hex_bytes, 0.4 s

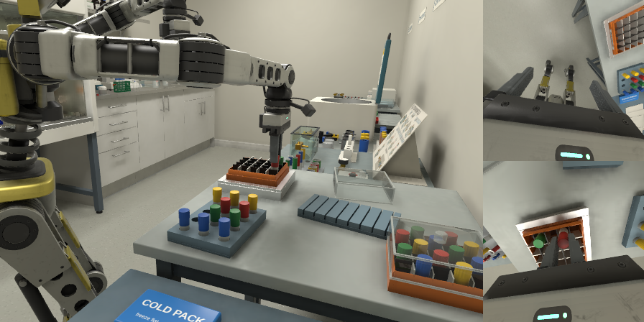R 97 240 867, 0 100 0, -35 0 -94, 20. L -196 11 1060, 0 100 0, 51 0 -86, 110. Base. Camera 337, 1 28 96, 100 -3 0

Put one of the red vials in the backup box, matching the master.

7FF8068B7800800800DB4800800800800800800000800800800
